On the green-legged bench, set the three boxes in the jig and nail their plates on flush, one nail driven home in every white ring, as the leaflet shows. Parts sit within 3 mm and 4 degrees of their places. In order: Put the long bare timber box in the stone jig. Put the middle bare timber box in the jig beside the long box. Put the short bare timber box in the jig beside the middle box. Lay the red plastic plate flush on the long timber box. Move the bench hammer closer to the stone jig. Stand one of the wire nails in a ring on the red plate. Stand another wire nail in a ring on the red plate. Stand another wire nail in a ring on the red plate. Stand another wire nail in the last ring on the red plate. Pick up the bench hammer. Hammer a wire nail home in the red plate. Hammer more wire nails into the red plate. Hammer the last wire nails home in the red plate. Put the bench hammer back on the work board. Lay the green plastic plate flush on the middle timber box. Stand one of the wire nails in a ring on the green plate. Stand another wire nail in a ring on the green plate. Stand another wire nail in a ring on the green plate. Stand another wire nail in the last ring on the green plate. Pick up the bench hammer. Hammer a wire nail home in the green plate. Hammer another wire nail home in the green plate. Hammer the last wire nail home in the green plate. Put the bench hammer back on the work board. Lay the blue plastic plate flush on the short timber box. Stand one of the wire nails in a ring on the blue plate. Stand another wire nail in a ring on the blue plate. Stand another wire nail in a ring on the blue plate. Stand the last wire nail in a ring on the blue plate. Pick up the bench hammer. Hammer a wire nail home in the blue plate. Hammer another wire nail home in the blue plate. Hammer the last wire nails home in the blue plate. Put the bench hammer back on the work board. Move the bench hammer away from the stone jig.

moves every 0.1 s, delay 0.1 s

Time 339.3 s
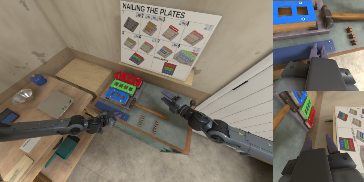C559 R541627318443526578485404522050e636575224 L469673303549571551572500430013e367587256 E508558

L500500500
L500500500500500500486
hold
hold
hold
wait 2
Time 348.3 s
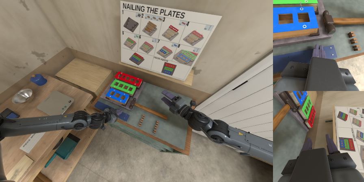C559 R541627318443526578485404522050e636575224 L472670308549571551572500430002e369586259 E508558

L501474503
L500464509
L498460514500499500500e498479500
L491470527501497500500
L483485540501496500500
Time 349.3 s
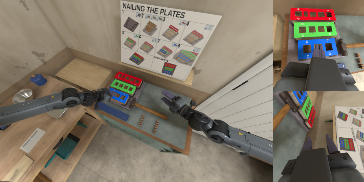C559 R541627318443526578485404522050e636575224 L459652338545569557579500438002e368576260 E508558

L494507531501497500500
L500508520
L503506511
L502504505
hold
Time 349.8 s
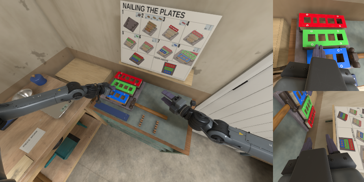C559 R541626318443526578485404521050e636575224 L457655351543569559581500441002e373578265 E508558

hold
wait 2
L499502500
L499505499
L499505499
L500504499
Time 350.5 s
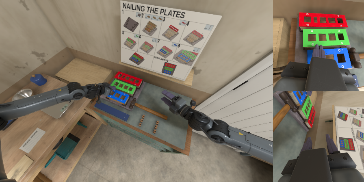C559 R541627318443526578485404521050e636575224 L457657351543569559581500441002e373579265 E508558

L500503499499500500500
L500504498
L499505498
L499506497
L499508497499500501500
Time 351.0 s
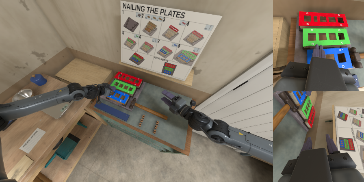C559 R541627318443526578485404521050e636575224 L457657351543569559581500441002e373579265 E508558

L499508497
L499508497498500501500
L499509496
hold
hold
hold
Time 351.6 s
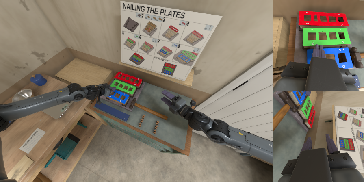C559 R541627318443526578485404521050e636575224 L457658351543569559581500441002e373579265 E508558

hold
hold
L499506497
L500505498499500501500
L500503498
L500502499500500500512
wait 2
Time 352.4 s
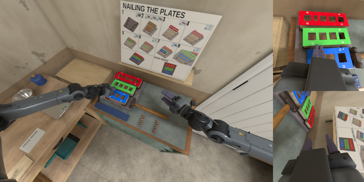C559 R541626318443526578485404521050e636575224 L457658351543569559581500441002e373579265 E508558

hold
hold
hold
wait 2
L500493500e499493500
L501486498
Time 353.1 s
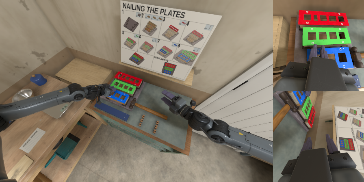C559 R541626318443526578485404521050e636575224 L457658351543569559581500441014e373578265 E508558

L506484490499501500500
L512486479499502500500
L519491468500503500500
L524496461500504501500
L525497458499504501500
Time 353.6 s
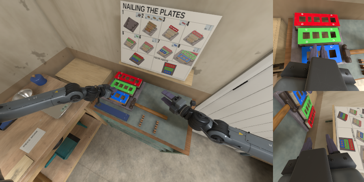C559 R541627318443526578485404521050e636575224 L462651342544569557579500439014e371576263 E508558

L525496458499503500500e499499500
L525497457500504500500e502498502
L526498457500504500500
L525501457499504500500
L523505458499504500500
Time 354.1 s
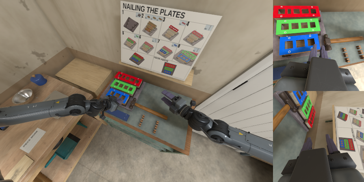C559 R541627318443526578485404521050e636575224 L477650316548570553574500433014e372577264 E508558

L513518464
L503531471e499518497
L497534478500501500500
L495529485
L496521491
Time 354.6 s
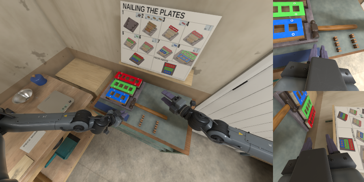C559 R541627318443526578485404522050e636575224 L482661300549570551572500431014e373584264 E508558

L497513496
L498506498
hold
hold
hold
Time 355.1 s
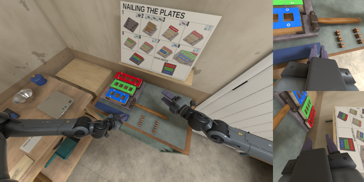C559 R541627318443526578485404521050e636575224 L480667297550570551572500430014e372588262 E508558

hold
L501504500
L501508501
L500510500499500501500
L500511500
L500509500
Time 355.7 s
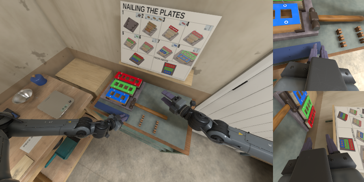C559 R541627318443526578485404522050e636575224 L480671297549571550572500430014e373590262 E508558

L500507500
hold
hold
hold
L500500500500500500486
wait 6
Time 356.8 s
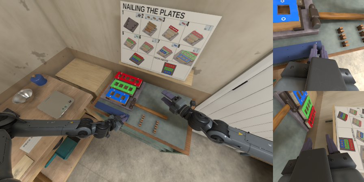C559 R541627318443526578485404521050e636575224 L480673297549571550572500430014e374592263 E508558

hold
hold
hold
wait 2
L500495500e500495502
L500489500
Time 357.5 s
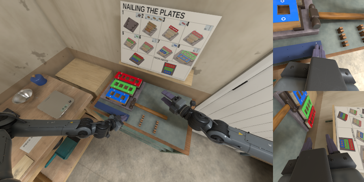C559 R541627318443526578485404521050e636575224 L480673297549571550572500430002e374591263 E508558

L500482502
L501476503
L502467506
L500461511500499500500
L491470524500496500500e498479501
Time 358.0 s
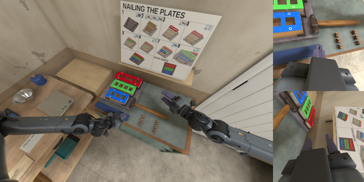C559 R541627318443526578485404521050e636575224 L481661299549571550572500430002e372585263 E508558

L484483537500494500500e498483500
L480493542500493500500e498491498
L480499542500493500500e499496499
L487505536500494500500e503498505
L495508529500496500500
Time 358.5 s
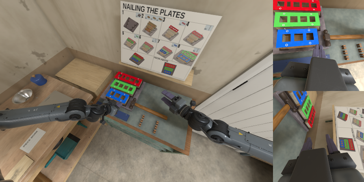C559 R541627318443526578485404522050e636575224 L472653320543571556579500439002e372577263 E508558

L500508520
L503506510
L502503504
L501501501
hold
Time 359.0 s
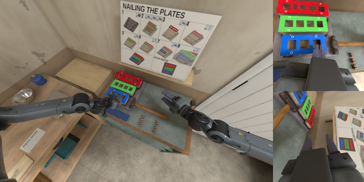C559 R541627318443526578485404522050e636575224 L472656327542571557581500441002e374579266 E508558

hold
hold
L499502500501500500500
L499503500
L499504499
L500504499
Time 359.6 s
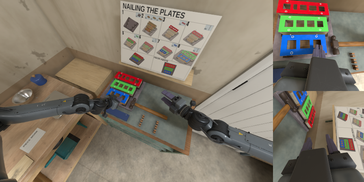C559 R541627318443526578485404522050e636575224 L472657327542571557581500441002e374579266 E508558

L500503499
L500503499
L500504498499500501500
L500505498
L499507497
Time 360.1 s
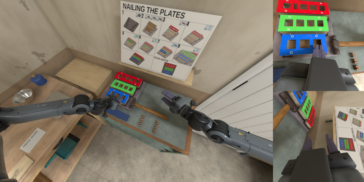C559 R541627318443526578485404521050e636575224 L472658327541571557581501441002e374580266 E508558

L499507497
L499507497
L499507497
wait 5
L499506498
L499504498
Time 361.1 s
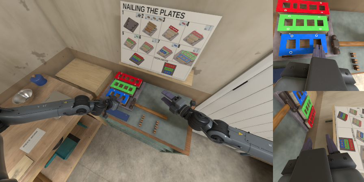C559 R541627318443526578485404521050e636575224 L472658327542570558581500441002e374580266 E508558

L499503499499500501500
L500503499500500501512
hold
hold
hold
